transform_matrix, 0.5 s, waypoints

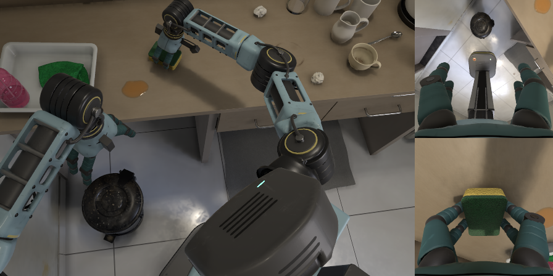R 593 -428 865, 20 4 -98, -21 98 0, 55, tips 19 -34 131, 19 36 131, -19 36 131, -19 -35 131. L 412 -18 1144, 0 0 -100, 0 -100 0, 112, tips 19 66 131, 19 -66 131, -19 -66 131, -19 66 131. Camera 127 77 1847, 18 -33 -93, -80 -60 6
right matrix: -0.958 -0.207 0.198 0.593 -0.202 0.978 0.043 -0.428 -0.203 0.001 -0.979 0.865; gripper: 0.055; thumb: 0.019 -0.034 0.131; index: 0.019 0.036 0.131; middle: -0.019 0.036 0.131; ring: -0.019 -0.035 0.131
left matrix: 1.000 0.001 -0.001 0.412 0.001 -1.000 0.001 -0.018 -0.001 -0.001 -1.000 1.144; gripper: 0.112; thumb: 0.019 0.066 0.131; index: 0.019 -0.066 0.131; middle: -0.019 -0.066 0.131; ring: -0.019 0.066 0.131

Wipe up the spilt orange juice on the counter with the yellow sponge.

right matrix: -0.956 -0.207 0.207 0.596 -0.202 0.978 0.045 -0.401 -0.212 0.001 -0.977 0.900; gripper: 0.036; thumb: 0.019 -0.030 0.130; index: 0.019 0.028 0.130; middle: -0.019 0.029 0.130; ring: -0.019 -0.029 0.130
left matrix: 1.000 0.001 0.001 0.411 0.001 -1.000 0.000 -0.018 0.001 0.000 -1.000 1.144
